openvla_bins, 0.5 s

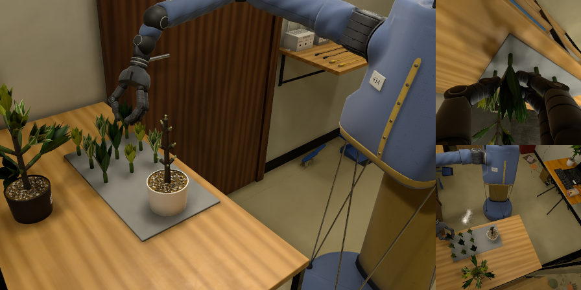R -317 -94 1419, -24 97 -6, 94 21 -27, 23, tips 0 -24 175, 15 22 177, -15 20 177. Base. Camera 772, 4 -85 -53

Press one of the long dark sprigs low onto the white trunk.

129 127 126 128 128 128 16 128 128 128 128 128 128 128 128 128 128 128 128
